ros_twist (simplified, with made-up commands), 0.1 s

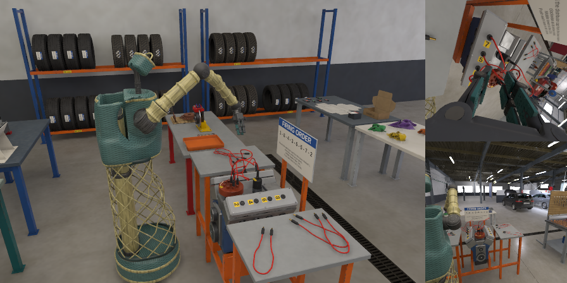R 789 -159 313, -4 -69 -72, 14 -72 68, 28. Base. Camera -27 -2282 1128, 25 90 -37, 96 -27 -1

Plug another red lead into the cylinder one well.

twist: {linear: {x: 0.027, y: 0.087, z: -0.124}, angular: {x: -0.13, y: 0.59, z: 0.79}}
gripper: {position: 0.028}
cmd_vel: {linear: {x: 0.000, y: 0.000}, angular: {z: 0.00}}
